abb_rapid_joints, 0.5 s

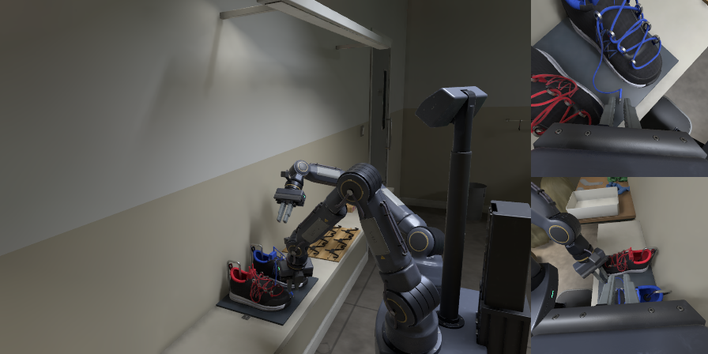R joints 22 54 77 69 -31 74 -49, 539 -1 262, -1 74 -67, 100 1 0, 14. L joints -30 27 -24 115 15 26 -55, 460 92 52, 26 -31 -91, -77 -64 -1, 15. Torso joints 471. Base. Camera -37 1133 719, 48 -85 -23, -87 -48 -4
T_ROB_R: MoveAbsJ [21.6,53.8,77.2,68.8,-31.3,73.9,-48.9], vmax, fine, tool0;
T_ROB_R: g_MoveTo 14.1;
T_ROB_L: MoveAbsJ [-30.4,27.3,-23.6,114.6,15.0,25.8,-55.2], vmax, fine, tool0;
T_ROB_L: g_MoveTo 15.0;
Set_torso [470.7];
Set_base [0.0,0.0,0.0];

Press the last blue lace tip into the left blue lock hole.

T_ROB_L: MoveAbsJ [-28.9,28.5,-22.2,114.7,15.7,24.5,-56.6], vmax, fine, tool0;
